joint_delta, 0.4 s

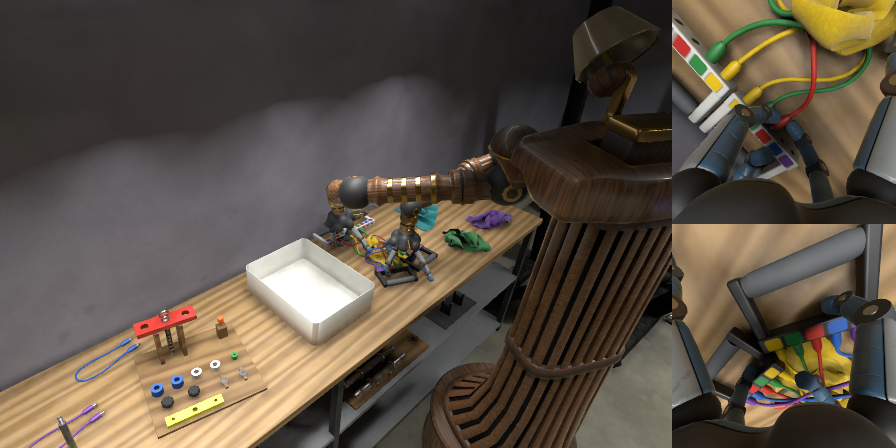R joints -24 78 -110 73 83 -67 72, 439 354 18, 0 0 -100, 88 47 0, 163, tips 0 -148 155, 80 0 179, 0 34 132, -80 0 179. L joints 71 82 -117 83 97 -54 41, 655 538 21, 10 -21 -97, -84 -54 3, 163, tips 0 148 155, 13 -5 176, 0 -34 132, -19 0 178. Torso joints 397. Base. Camera -901 1089 1170, 80 -26 -54, -28 -96 5

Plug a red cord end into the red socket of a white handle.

R499497499496499502498499t500500500i500500500m500500500r500500500 L455539452538431491578500i512508507m500501500r501500500 T504 B500500500
